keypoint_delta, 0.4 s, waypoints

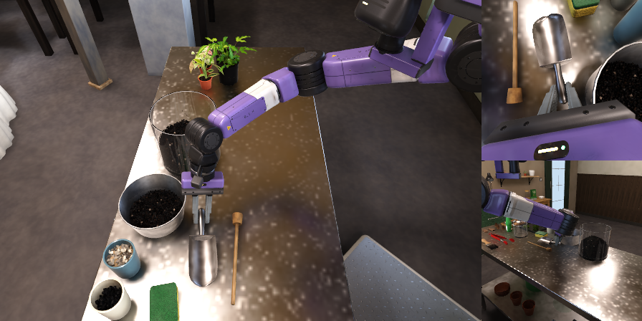R -124 809 479, -9 93 -35, -98 -14 -12, 21. Camera 837, -1 76 65, 100 1 0

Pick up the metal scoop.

R507393502477497502518505510
